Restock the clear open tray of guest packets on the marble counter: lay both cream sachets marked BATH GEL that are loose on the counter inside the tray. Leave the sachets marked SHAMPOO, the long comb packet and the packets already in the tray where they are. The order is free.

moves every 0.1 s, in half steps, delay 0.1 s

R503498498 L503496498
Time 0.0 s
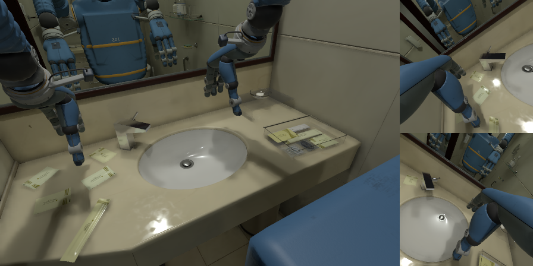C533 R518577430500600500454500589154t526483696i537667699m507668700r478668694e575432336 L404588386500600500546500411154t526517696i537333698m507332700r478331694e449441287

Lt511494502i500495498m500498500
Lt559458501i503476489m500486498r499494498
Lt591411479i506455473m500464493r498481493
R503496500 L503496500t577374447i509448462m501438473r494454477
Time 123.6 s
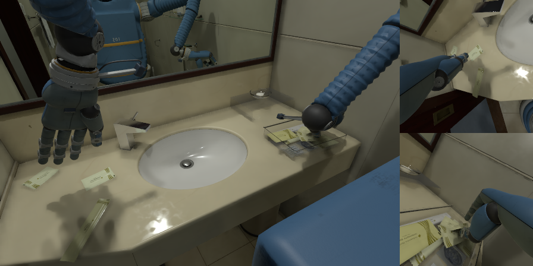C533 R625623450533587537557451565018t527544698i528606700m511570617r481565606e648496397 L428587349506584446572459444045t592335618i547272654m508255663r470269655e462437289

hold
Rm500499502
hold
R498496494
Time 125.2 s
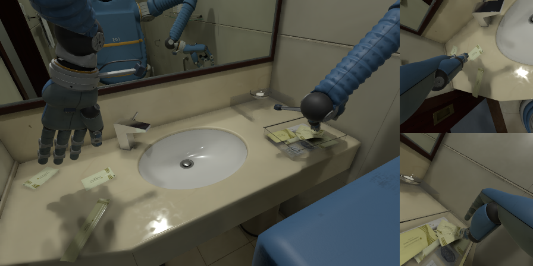C533 R618609444532587537557451565019t527544698i528606700m511570620r481565606e648488395 L428586349506584446572459444045t592335618i547272654m508255663r470269655e462437289

R407424492500490500500
R387444490499486498500
R377456490497484500500
R374462490497482500500
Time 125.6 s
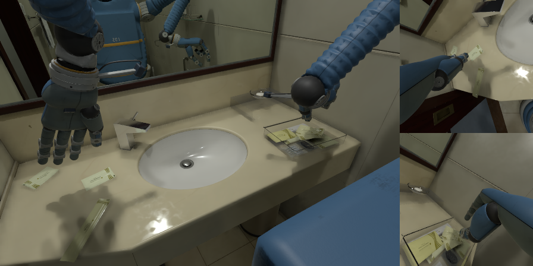C533 R604598444530587539554451568018t527544698i528606700m511570620r481565606e640477392 L427587349506584446572459444045t592335618i547272654m508255663r470269655e462437289

R374464490498482501500e423486500
R374464490498482501500e428488499
R377466490498482504500
R390468490498484504500
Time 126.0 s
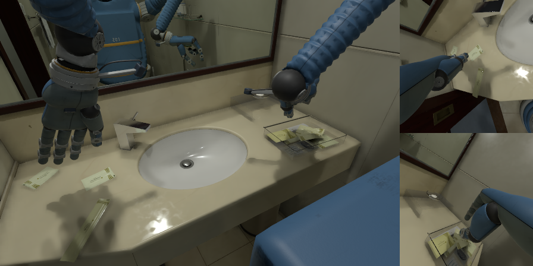C533 R585593443527588540548452573018t527544698i528606700m511570620r481565606e628473392 L428587349506584446572459444045t592335618i547272654m508255663r470269655e463437289

R407472492498486504500
R431478493500488503500
R452484494
R473490495
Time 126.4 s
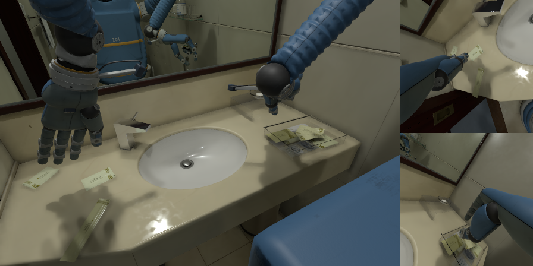C533 R570589442524588541543453577018t527544698i528606700m511570620r481565606e619471391 L427587349506584446572459444045t592335618i547272654m508255663r470269655e463436289

hold
hold
hold
R500496497
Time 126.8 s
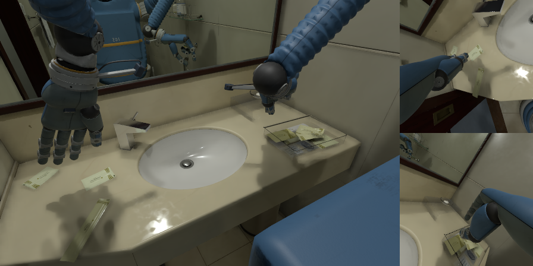C533 R568588442522588541543453577018t527544698i528606700m511570620r481565606e617471390 L427587349506584446572459444045t592335618i547272654m508255663r470269655e463436289

hold
hold
hold
hold
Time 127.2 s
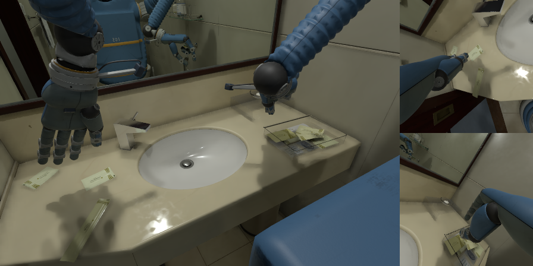C533 R568588442522588541542453577018t527544698i528606700m511570620r481565606e618471390 L427587349506584446572459444045t592335618i547272654m508255663r470269655e463436289

hold
hold
hold
hold
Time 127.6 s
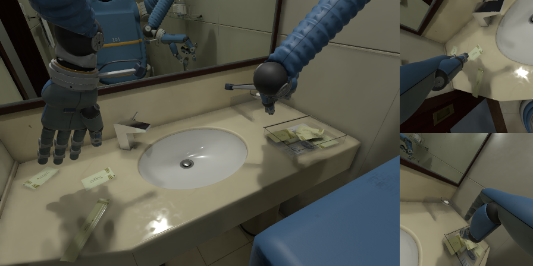C533 R568588442522588541543453577018t527544698i528606700m511570620r481565606e618471390 L427587349506584446572459444045t592335618i547272654m508255663r470269655e463436289

hold
hold
hold
hold
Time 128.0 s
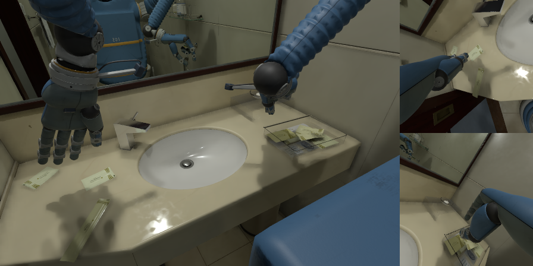C533 R568588442522588541543453577018t527544698i528606700m511570620r481565606e618471390 L427587349506584446572459444045t592335618i547272654m508255663r470269655e463436289

hold
hold
hold
hold
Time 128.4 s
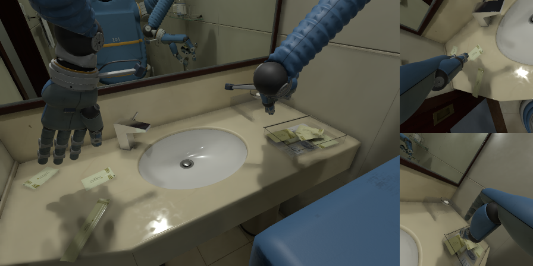C533 R568588442522588541543453577018t527544698i528606700m511570620r481565606e618471390 L427587349506584446572459444045t592335618i547272654m508255663r470269655e463436289

done
